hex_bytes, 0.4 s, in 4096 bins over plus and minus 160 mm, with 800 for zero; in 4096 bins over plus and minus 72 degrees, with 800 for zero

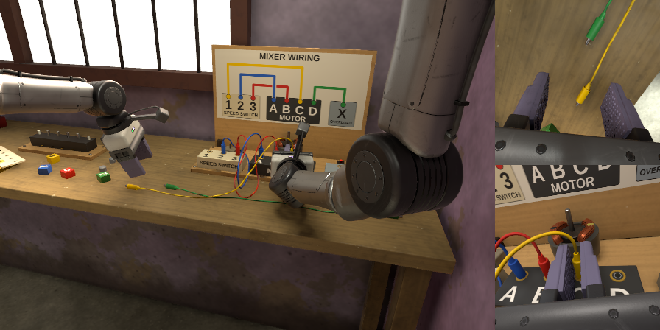R 114 349 817, 11 -1 99, 99 0 -11, 11. L -255 350 757, 29 94 18, -2 20 -98, 60. Base. Camera 421, 0 43 91, 100 0 0

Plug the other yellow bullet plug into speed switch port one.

7DC8017F57FD7F07FCFFF8008008008008008005DB800800800
